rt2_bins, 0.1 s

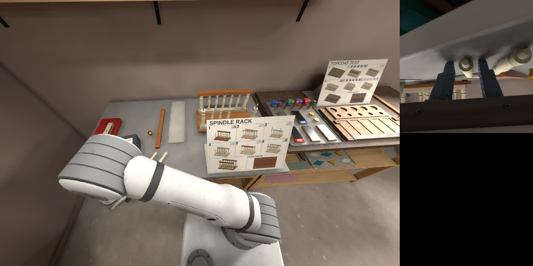R 264 431 16, 75 -29 -60, 36 93 0, 30. Base. Camera -1 156 706, 62 5 -79, 8 -100 0

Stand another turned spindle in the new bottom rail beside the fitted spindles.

0 128 128 128 128 128 128 255 128 128 128
